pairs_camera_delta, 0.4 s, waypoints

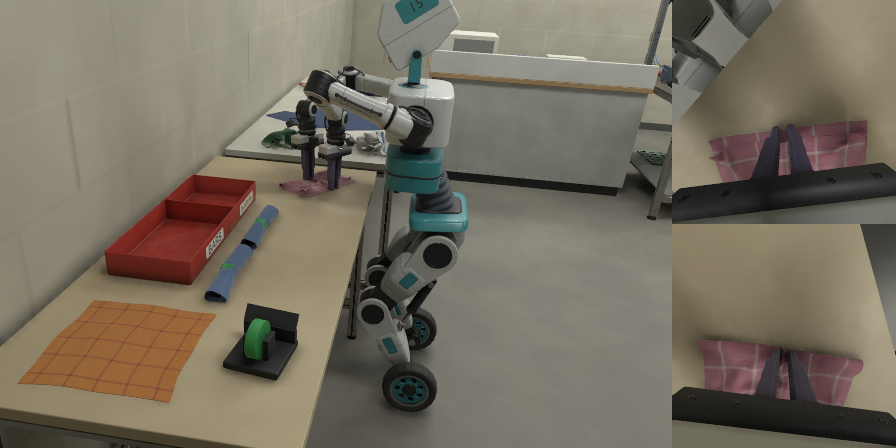R -105 -184 2193, 1 93 36, 70 -27 66, 15. L -10 -140 2111, -5 90 42, -70 27 -66, 14. Base. Camera 770, 5 -91 -42

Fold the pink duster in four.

R: position x=+0 y=+2 z=+1 rotation rx=+0.0 ry=-0.5 rz=-0.1 grip=-4 | L: position x=+0 y=+2 z=+0 rotation rx=+0.0 ry=+0.2 rz=-0.4 grip=-3 | base forward=+0 left=+0 turn_left=+0.0
